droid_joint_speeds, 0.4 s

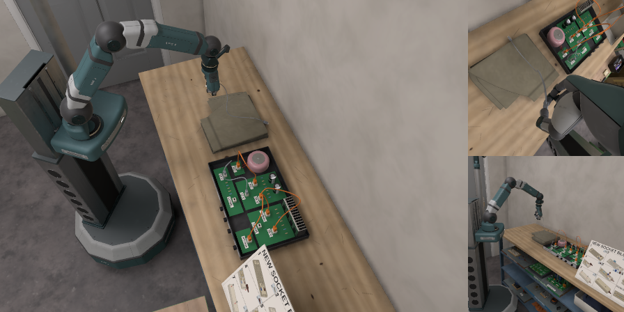R joints -37 30 88 68 85, 450 342 238, -48 39 -79, 48 -64 -61, 1, tips 17 35 106, 19 57 108, 7 45 62. Torso joints 649. Base. Camera 890 -706 1410, -16 53 -83, 96 30 0

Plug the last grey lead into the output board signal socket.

[0.14, -0.21, 0.01, -0.42, -0.86, 1.00, 0.000, 0.000, 0.000, 0.000, 0.000, 0.000, 0.000, 0.000, 0.000, 0.000, 0.000, 0.000, 0.000]
